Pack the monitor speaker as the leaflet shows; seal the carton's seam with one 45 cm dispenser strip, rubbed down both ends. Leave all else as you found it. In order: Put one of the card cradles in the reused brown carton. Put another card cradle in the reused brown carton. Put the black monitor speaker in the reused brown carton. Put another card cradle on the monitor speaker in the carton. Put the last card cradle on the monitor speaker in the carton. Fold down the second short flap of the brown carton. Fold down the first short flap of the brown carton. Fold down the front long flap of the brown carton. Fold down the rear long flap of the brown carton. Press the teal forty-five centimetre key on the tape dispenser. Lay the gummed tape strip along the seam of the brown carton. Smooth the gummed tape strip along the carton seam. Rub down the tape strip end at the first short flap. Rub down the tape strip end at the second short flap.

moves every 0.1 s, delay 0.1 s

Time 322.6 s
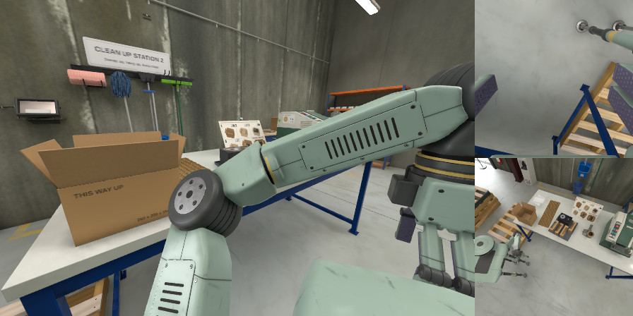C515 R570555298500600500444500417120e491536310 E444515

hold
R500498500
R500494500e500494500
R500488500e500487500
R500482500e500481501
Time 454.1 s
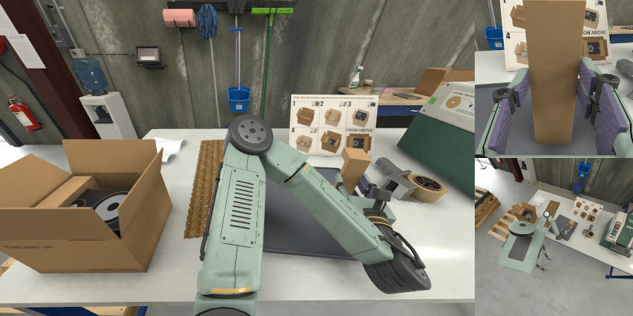C535 R591584341526500597597500474053e508543328 E488535

R501490500
R500479500
R499470500e488482491
R499465500
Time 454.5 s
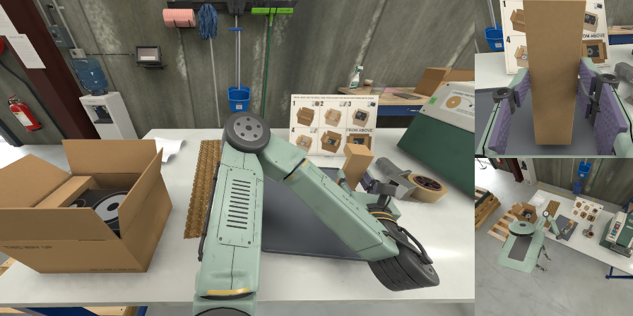C535 R591579341526501597597500474053e507541327 E488535

R501466500501500500500e487490495
R500475500e490502502
R500484501e493506504
R500493500e497504502
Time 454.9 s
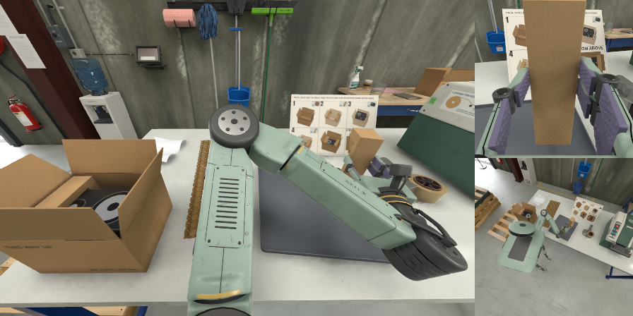C535 R591567341525501597597500475053e502537325 E488535

R500497500
hold
hold
B499501500
B493505501
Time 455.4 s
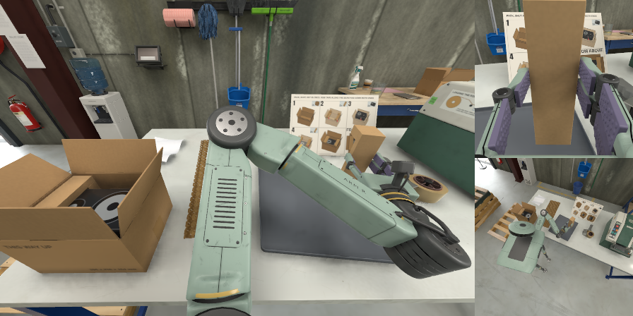C535 R591565341526500597597500474053e501538325 E488535

B482512502
B469521503
B458528503
B452533504
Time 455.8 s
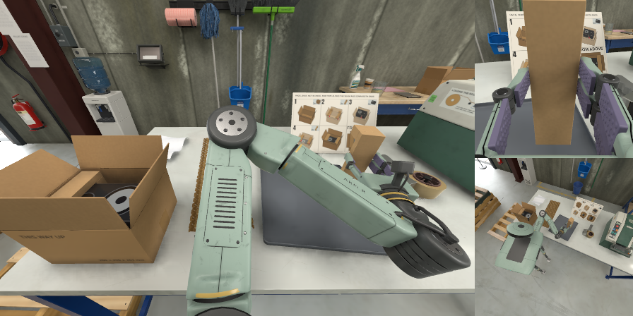C535 R591565341525500597597500475053e500538325 E488535

B448535505
B449535505
B454531504
B462526503
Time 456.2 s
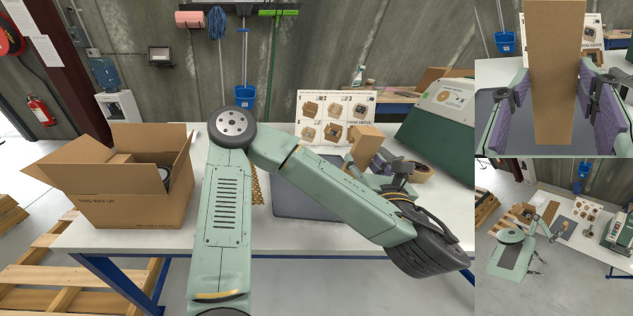C535 R591565341526500597597500474053e499538322 E488535

B474518503
B487509502
B496504501
B498507500
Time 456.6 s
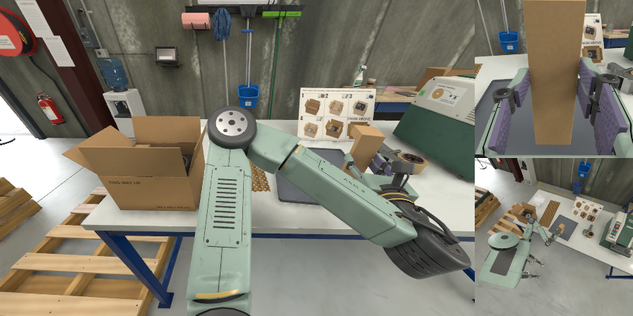C535 R591565342526500597597500474053e501538325 E488535

B494514501
B490522503
B486529504
B484534504
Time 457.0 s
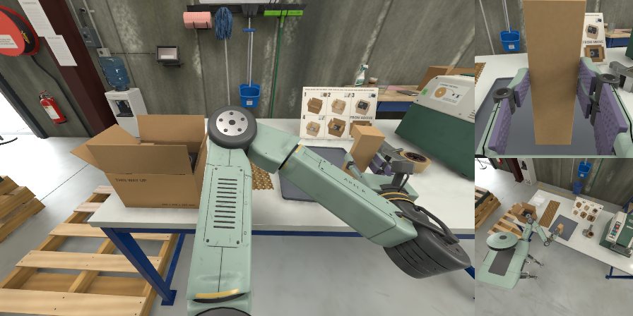C535 R591565342525500597597500475053e501538325 E488535

B482538504
B482541505
B481543505
B481543505
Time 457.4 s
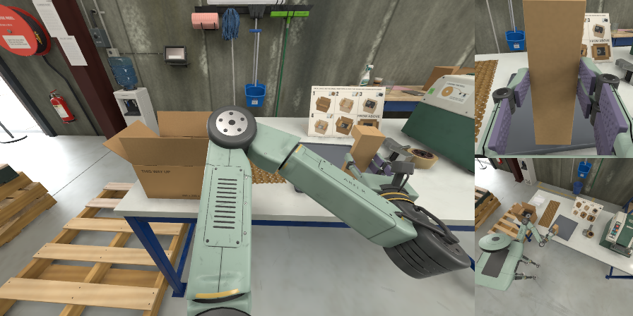C535 R591565341525500597597500475053e498538324 E488535

B480542505
B482539505
B484536505
B486531504
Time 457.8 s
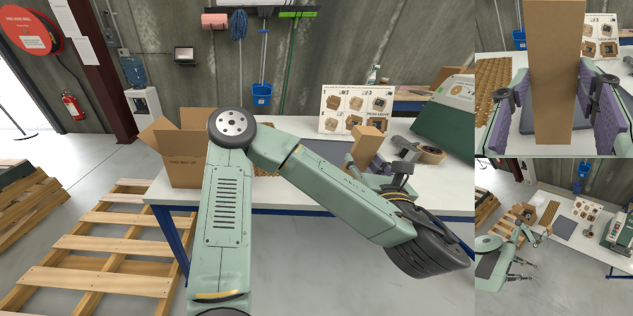C535 R591565341526500597597500474053e499538324 E488535

B489525503
B491519502
B495512502
hold
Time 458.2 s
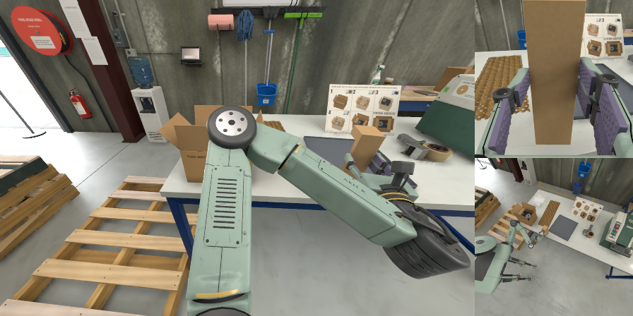C535 R591565342526500597597500474053e501538326 E488535

hold
hold
hold
hold
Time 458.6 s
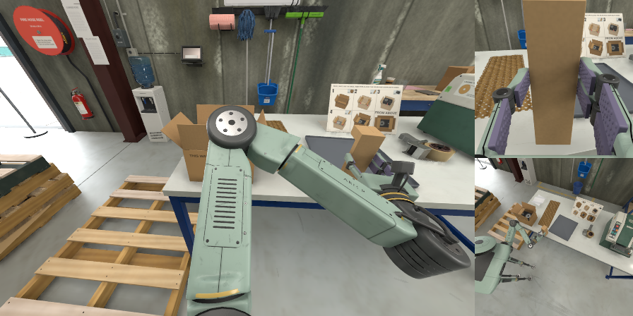C535 R591565341526500597597500474053e501538325 E488535

R498494502498500500500
R495488504496500500500
R489476507493500501500
R484466511490500501500e467510503
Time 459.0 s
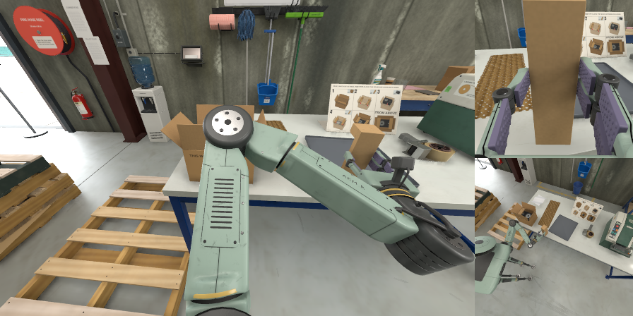C535 R591564342525502597597500475053e498538325 E488535

R479457515487500501500e463515504
R476456518486500501500
R474456519486500501500
R472456520486499501500
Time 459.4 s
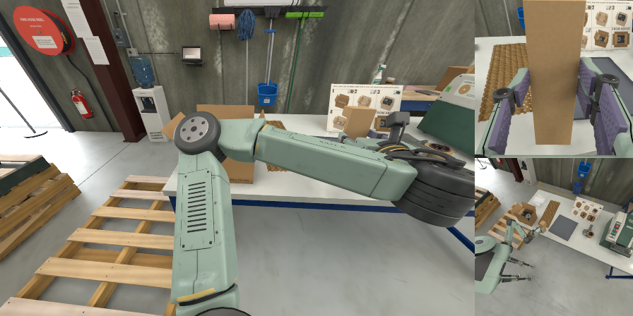C535 R582548348525520595597497475053e484541325 E488535

R469459522486499501500
R467462523486499502500
R465465525485499502500
R465468525486499501500
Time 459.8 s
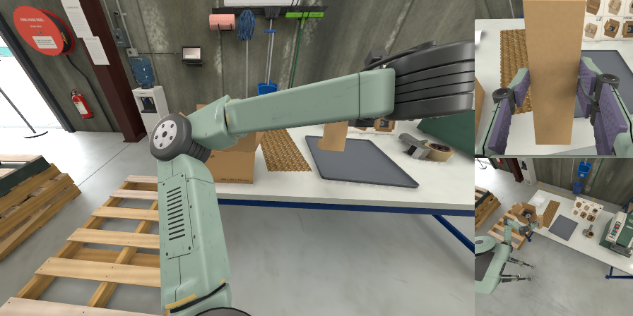C535 R572533355524538589597494476053e474541323 E488535

R462471527486498501500
R461474528486498502500
R459479529486498502500
R458483530486498502500
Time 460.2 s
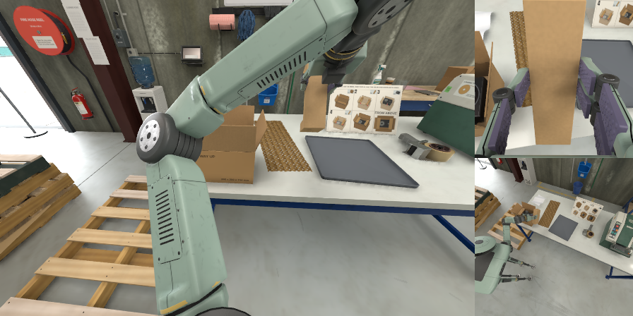C535 R555519367521559578598492480053e470538320 E488535

R456488531488498502500
R456492531489498501500
R455500531491498501500
R455506531492498501500
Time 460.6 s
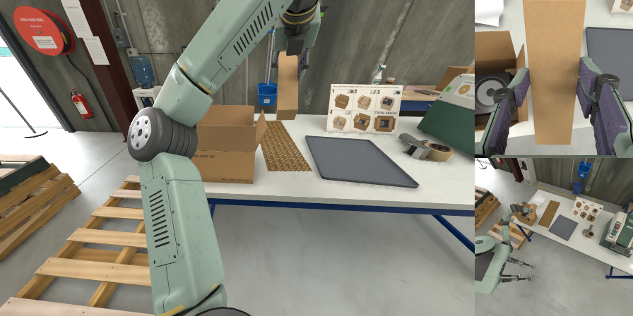C535 R539514378519572567598491483053e469536317 E488535

R457514531490497502500
R460522528487497503500
R466531524483498504500
R471538520480498504500
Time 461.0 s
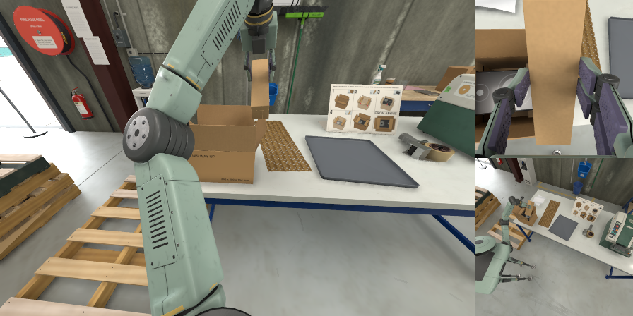C535 R519519392515583554599490488053e468536317 E488535

R479542513481498504500
R486543508484498503500
R492533504490499502500
R497520502494499502500e501504502
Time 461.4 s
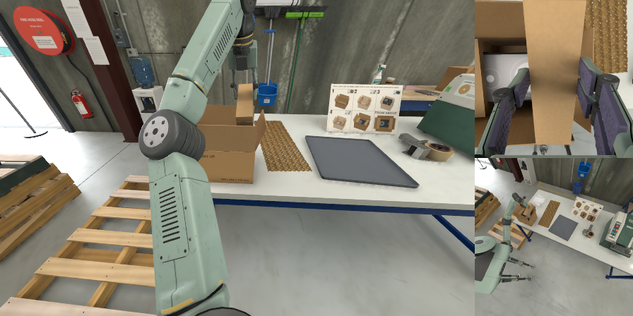C535 R510535398510595531599492492053e473539321 E488535

R499509501
R500502500499500500500
hold
hold
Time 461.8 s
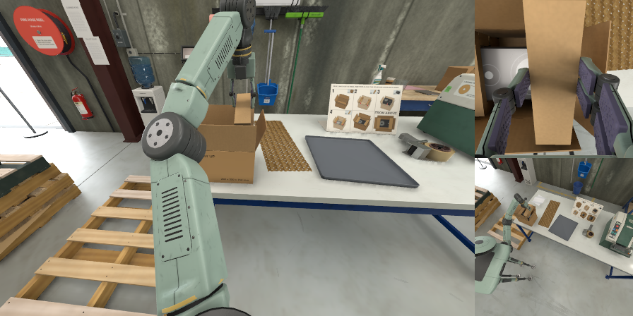C535 R509541399508596526600494493053e473540322 E488535

hold
hold
R501499500
hold
hold
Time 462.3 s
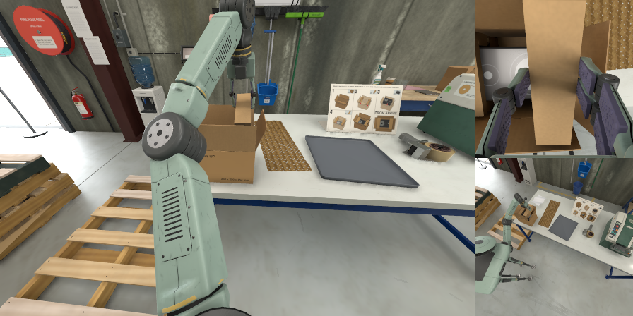C535 R509541399508596525600493493053e473540322 E488535

hold
R501505499498500501500
R503512499496500502500e502499500
R506522499493500502500e503499501
R507527498491499503500e506500502
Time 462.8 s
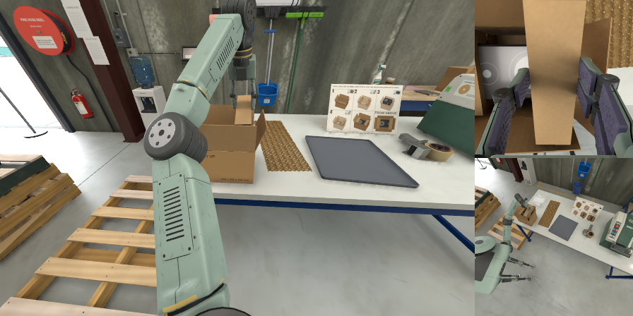C535 R509542399508597524600494493053e474540322 E488535

R507529497490500503500e507502504
R506527497490500503500e508503504
R504523499492500502500e507503504
R503521501493500502500e507503502
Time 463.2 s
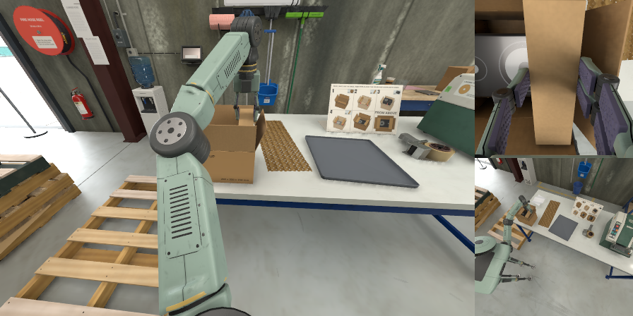C535 R512554398503599510600498494053e476540323 E488535

R502520502494500501500e506503503
R501519501495500501500
R500518501
R500517500
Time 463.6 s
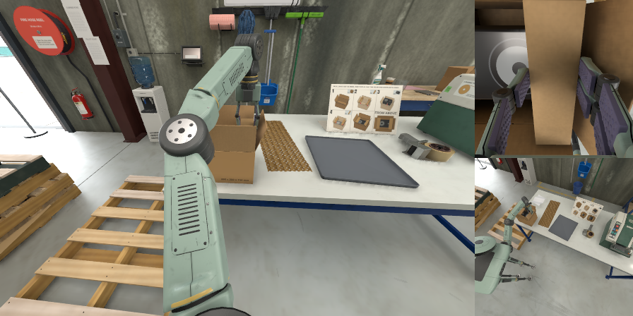C535 R513563398501600501600499494053e478542325 E488535

R500515500
R500512500500500500510
R501507500
R500504500
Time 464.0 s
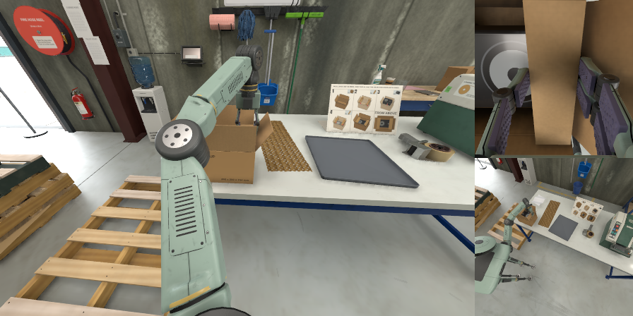C535 R513569398500600501600500494054e475545325 E488535

hold
R500500500
hold
hold
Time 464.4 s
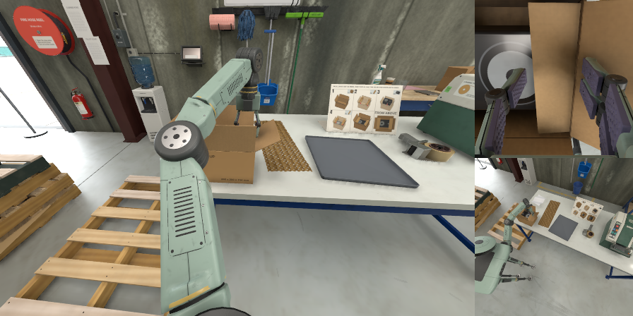C535 R513570398500600500600500494063e475546325 E488535

hold
R500495500
R500490499500500500467
R500489498
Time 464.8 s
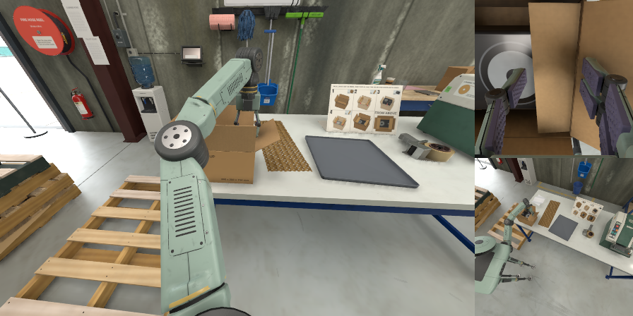C535 R513570398500600500600500494063e475545325 E488535

R499493497
R499498496
R498501494501500500500
R499502494
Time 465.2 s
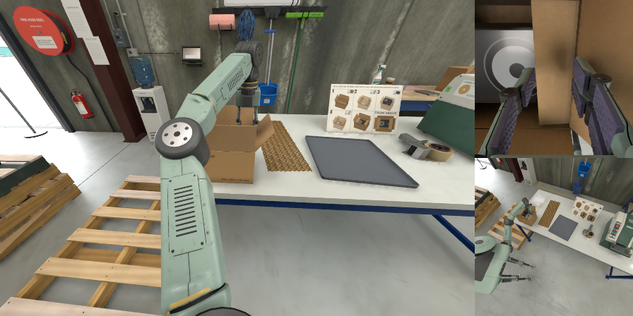C535 R513566397500600500600500494043e475544324 E488535

R498502494
R499502495500500499500
R498502495
R498504495
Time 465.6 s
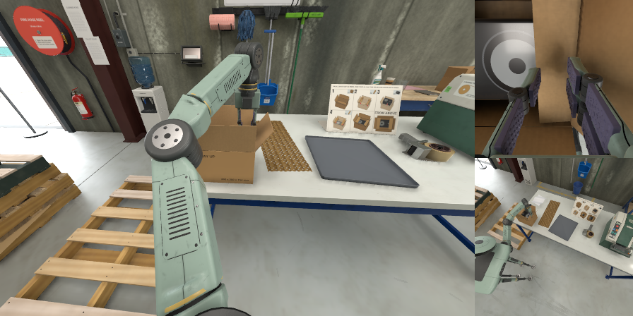C535 R512567395501600502600500494030e471544323 E488535

R499506495
R499510497500500500500
R500513499
R500513500
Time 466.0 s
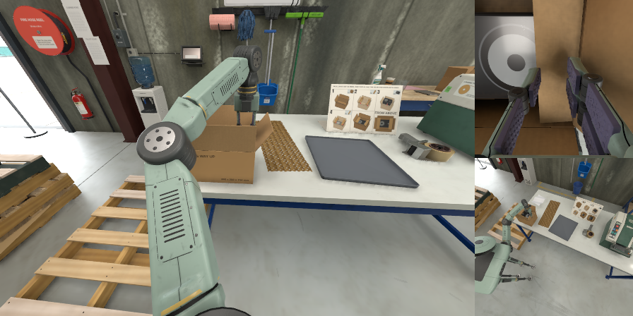C535 R512569393501600502600499494030e467546322 E488535

R500511500
R500507500
hold
R500503501500500500500
